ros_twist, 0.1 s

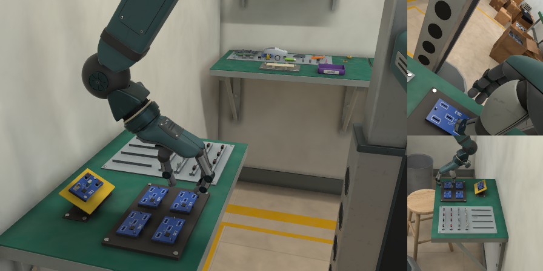R 92 -437 59, -14 1 -99, 6 100 1, 37, tips 15 21 125, 21 73 126, 4 73 125. Base. Camera 673 -253 427, -88 -23 -41, -25 97 0

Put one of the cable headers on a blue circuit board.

twist: {linear: {x: 0.000, y: 0.000, z: 0.000}, angular: {x: 0.00, y: 0.00, z: 0.00}}
gripper: {position: 0.039}
thumb: {thumb_x: 0.001, thumb_y: -0.042, thumb_z: 0.007}
index: {index_x: -0.005, index_y: 0.050, index_z: 0.010}
middle: {middle_x: 0.000, middle_y: -0.051, middle_z: -0.020}
cmd_vel: {linear: {x: 0.000, y: 0.000}, angular: {z: 0.00}}
